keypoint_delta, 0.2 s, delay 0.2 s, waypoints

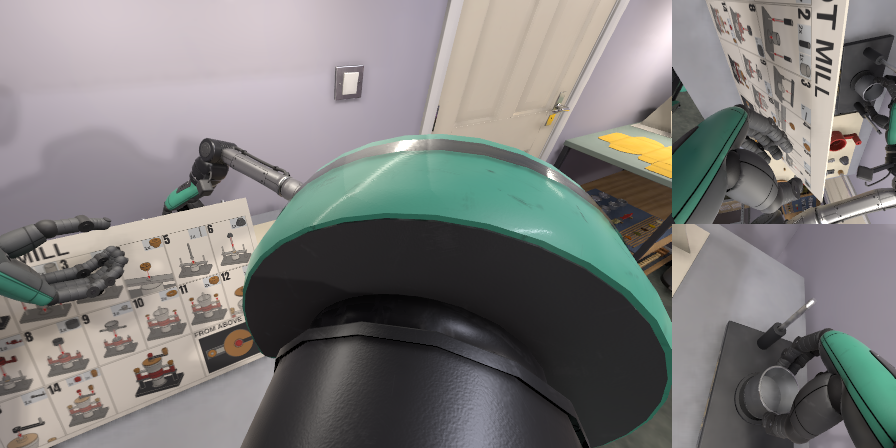R -334 486 566, 1 100 0, -99 1 -15, 49, tips 14 14 124, 24 78 125, 6 78 125, -10 43 55, -22 42 51. L -301 282 303, 53 17 83, 4 -98 18, 30, tips 15 -24 124, 21 -69 126, 4 -69 125, -12 -70 122, -28 -72 109. Base. Head -73 38. Camera 566, 3 62 78, 100 -4 0

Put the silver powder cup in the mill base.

R500500500486500498515499502t502515498i500492499m500492498r500500500l500500500 L500500500501496500500505499t500500500i500501500m500500500l500500500 B500500500
